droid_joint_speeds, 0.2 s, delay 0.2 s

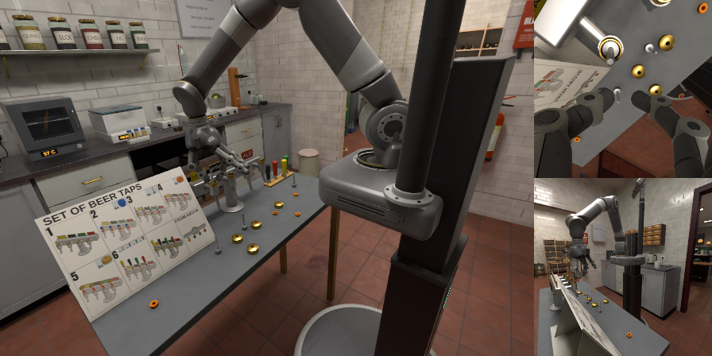R joints -36 30 -8 101 -14 63 145, 524 254 1047, -5 -6 -100, -71 -70 8, 19, tips 0 -22 176, 30 120 161, 0 20 178, -30 125 157. Torso joints 846. Base. Camera -190 668 1392, 66 -62 -42, -70 -71 -6

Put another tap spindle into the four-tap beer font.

[-0.22, 0.23, 0.05, 0.12, 0.17, -0.41, 0.35, 0.88, 0.000, 0.000, 0.000, 0.000, 0.000, 0.000, 0.000, 0.000, 0.000, 0.000, 0.000, 0.000, 0.000, 0.000, 0.000, 0.00]
